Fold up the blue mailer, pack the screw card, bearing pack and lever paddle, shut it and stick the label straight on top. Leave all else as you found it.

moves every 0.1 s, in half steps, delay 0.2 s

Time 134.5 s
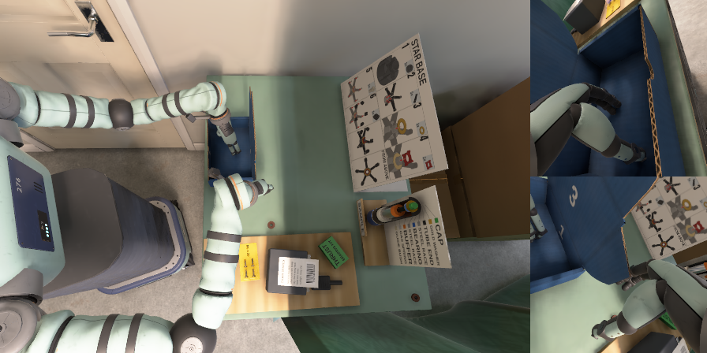C573 R502697294482598490586521547065t512501605i518577605m503578605e474654215 L482727345493599509438489578064t513500605i518421605m504424605e403700355

R441510502524502492500 Lm498491501
R448512505529502487500
R459512513529502483500 Lm498490501
R466510520528502481500
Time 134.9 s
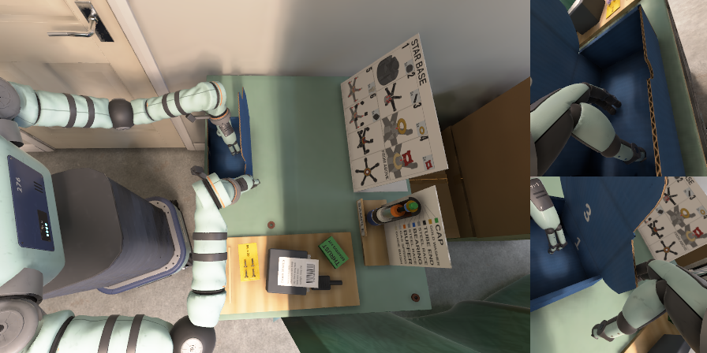C573 R491698298486599501587512548066t512501605i517580605m503578605e473657212 L482727345493599509438489578065t513500605i518421605m504424605e403700355

R474506530527502476500i501496501 Li500498500m498489501
R484504542525504474500i502496501 Li500498500
R497502552517504473500i502496501
R512500561505504470500
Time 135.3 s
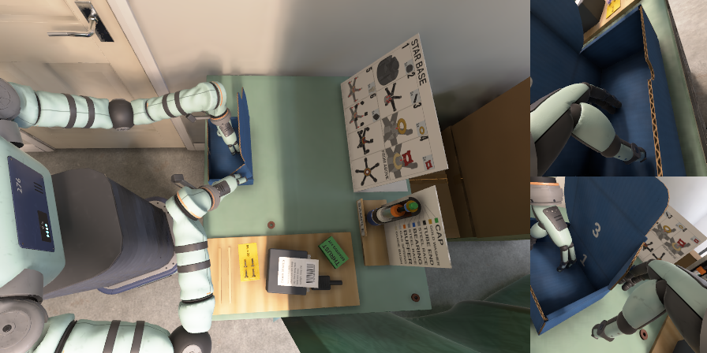C573 R485701303502598522588488546066t512501605i516580605m503578605e470667208 L482727345493599509438489578066t513500605i518422606m503421605e404700355

R528500562495504471500i502499500 Lm499492502
R541502554488504476500i502501500 Lm499493502
R546504541484502485500i501502499m501501500
R540504525485500493500i499502500e508476538 Li500501500
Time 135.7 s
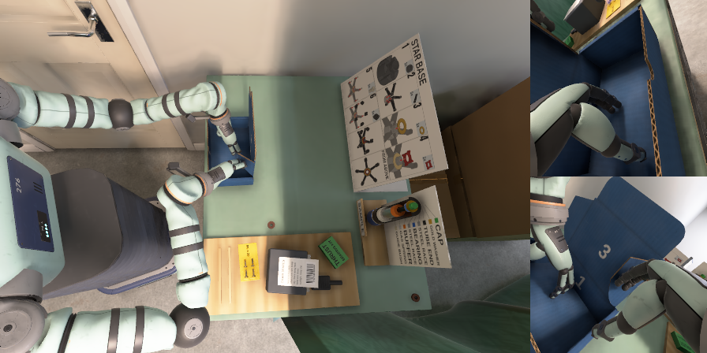C573 R487701315523593527584467542063t512501605i518575606m503577605e469673219 L482727345493599509438489578066t513500605i518421606m503421605e404700355

R528502513488500498500i499502500
Rm501503500 Li500502500m500493502
R504498501
Lm500493501
